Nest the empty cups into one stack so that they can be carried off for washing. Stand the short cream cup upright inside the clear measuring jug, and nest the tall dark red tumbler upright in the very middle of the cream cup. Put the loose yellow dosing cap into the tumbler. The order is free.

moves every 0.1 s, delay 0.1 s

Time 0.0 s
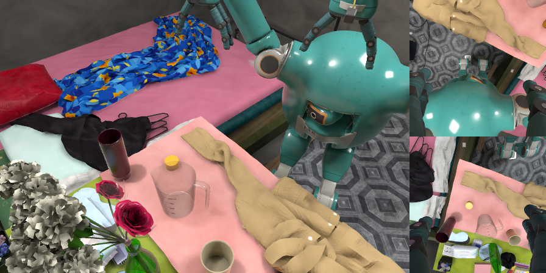C546 R497596439500600499588500453126t500425646i512574647m488574647e513575501 L574592407500600500412500547126t500575645i512426647m488426647e632570378

hold
Rt500508503i500496502m500496502
Rt500532510i500481507m500481507
Rt500565508i500458510m500458510
Rt500589493i500447508m500447508
Rt500586475i500451502m500451502
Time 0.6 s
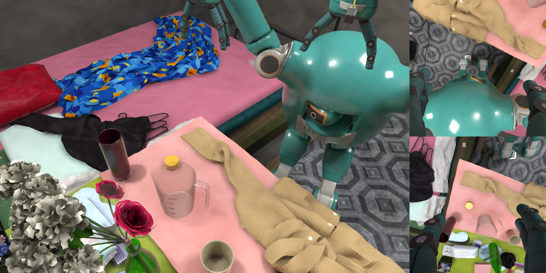C546 R497596439500600499588500453087t500453655i512558653m488558653e513575501 L574592407500600500412500547126t500575645i512426647m488426647e632570378

Rt500557475i500469499m500469499
Ri500484498m500484498
hold
Rt500511493i500491499m500491499
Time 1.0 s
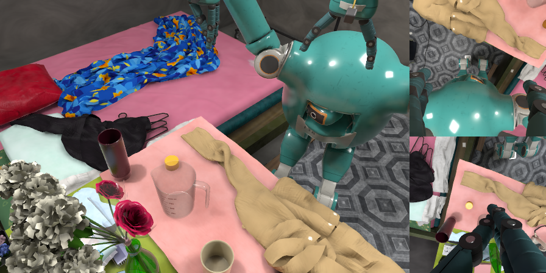C546 R497596439500600499588500453000t500521643i512523657m488523657e513575501 L574592407500600500412500547126t500575645i512426647m488426647e632570378

Rt500489504
Rt500491503
Rt500487505
Rt500484505
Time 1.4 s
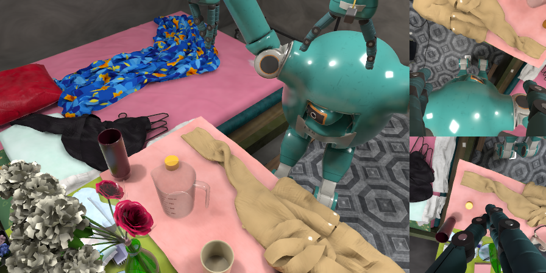C546 R497596439500600499588500453000t500513647i512519657m488519657e513575501 L574592407500600500412500547126t500575645i512426647m488426647e632570378

Rt500484504
Rt500484504
Rt500484503
Rt500484502
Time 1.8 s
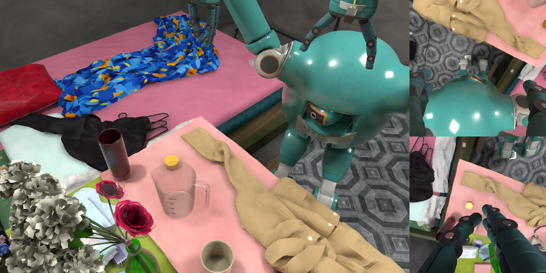C546 R497596439500600499588500453002t500496652i512515657m488515657e513575501 L574592407500600500412500547126t500575645i512426647m488426647e632570378

Rt500484501
Rt500484500
Rt500484499
Rt500484498
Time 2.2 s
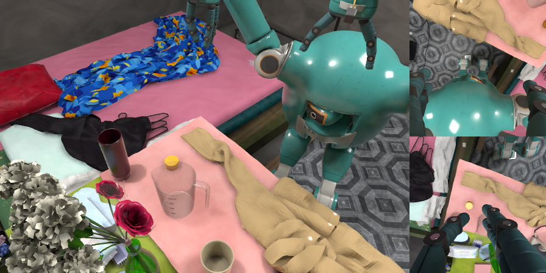C546 R497596439500600499588500453021t500477653i512515657m488515657e513575501 L574592407500600500412500547126t500575645i512426647m488426647e632570378

Rt500487498
Rt500494498
R498500501499500500500t500500498
R494500501497500499500t500503498
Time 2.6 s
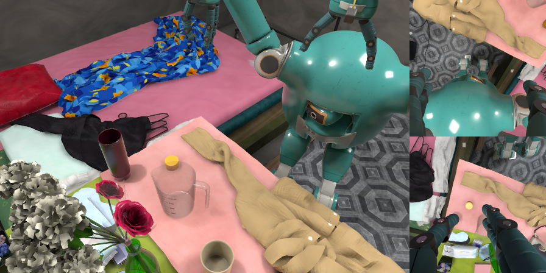C546 R497596439500600499588499453034t500463651i512515657m488515657e513575501 L574592407500600500412500547126t500575645i512426647m488426647e632570378

R490501502495499499500t500505498
R486502503494499498500t500506498
R483502503492499498500t500506497
R480503502490498497500t500506497
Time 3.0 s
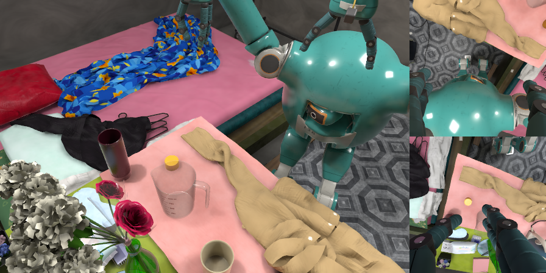C546 R492596440503600491588494454028t500469648i512515657m488515657e509578504 L574592407500600500412500547126t500575645i512426647m488426647e632570378

R477505501489498497500t500506497
R475507500488497497500t500506496
R473509497487496497500t500505497
R473511492486496497500
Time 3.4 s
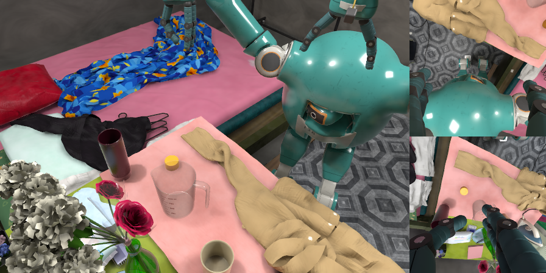C546 R482598439508596474590482460021t500477644i512515657m488515657e501587508 L574592407500600500412500547126t500575645i512426647m488426647e632570378

R473513487486495497500
R475515481486493497500
R477516473486492497500e473534487
R481515465485491497500t500499501e473535480
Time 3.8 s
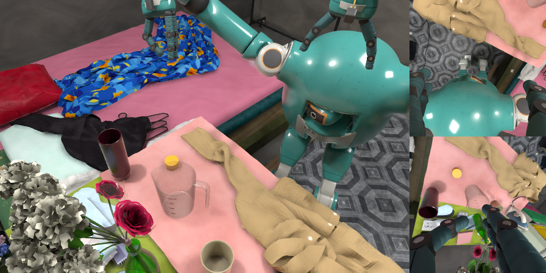C546 R471604433515588456591470473019t500479643i512514657m488515657e490600508 L574592407500600500412500547126t500575645i512426647m488426647e632570378

R486514458486490498500e475533472
R493513450487489500500e478529465
R501511443488488500500t500499501e482525460
R510511438491487500500t500499500e486519452
